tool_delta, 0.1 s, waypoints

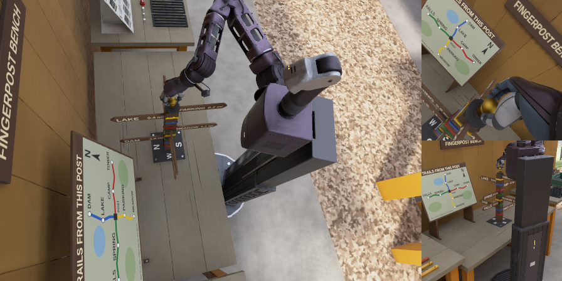R 15 790 463, 1 100 0, -95 1 -30, 24, tips 13 21 104, 20 57 105, 6 58 105, -9 36 47, -18 35 43. Base. Camera 1303, 19 91 36, 98 -20 0

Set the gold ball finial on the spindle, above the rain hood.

R500499498500500534485t502522493i498487496m500489496r500500500l501499501 B500500500
